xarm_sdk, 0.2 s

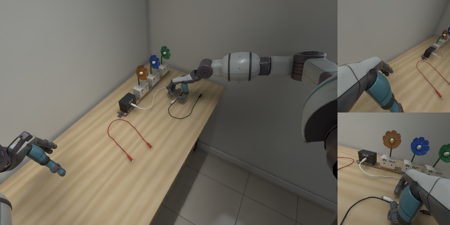R 660 -529 28, 3 32 -95, 99 -13 -1, 12, tips 24 35 133, 26 81 135, 9 54 92. L 803 132 180, -33 -33 -88, -90 38 20, 119, tips 22 14 152, 30 -130 154, 6 -130 154. Base. Camera 309 264 795, 31 -62 -72, -88 -48 4
right.set_servo_cartesian([660.1, -529.0, 27.8, -179.4, -19.0, 82.5])
right.set_gripper_position(87)
right.move_thumb(24.3, 35.3, 133.4)
right.move_index(25.8, 81.5, 135.0)
right.move_middle(8.8, 54.2, 92.3)
left.set_servo_cartesian([803.4, 132.0, 180.1, 167.4, -25.4, -107.5])
left.set_gripper_position(850)
left.move_thumb(21.5, 13.6, 151.9)
left.move_index(29.9, -129.6, 153.6)
left.move_middle(5.8, -130.1, 154.5)
base.move(0.0, 0.0, 0.0)

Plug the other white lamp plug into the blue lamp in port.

right.set_servo_cartesian([667.0, -519.6, 12.8, -179.5, -18.8, 82.5])
right.set_gripper_position(89)
right.move_thumb(24.4, 34.7, 133.3)
right.move_index(25.7, 81.4, 135.0)
right.move_middle(8.8, 54.2, 92.5)
left.set_servo_cartesian([803.9, 132.1, 179.9, 167.4, -25.4, -107.5])
base.move(0.1, 0.0, 0.0)
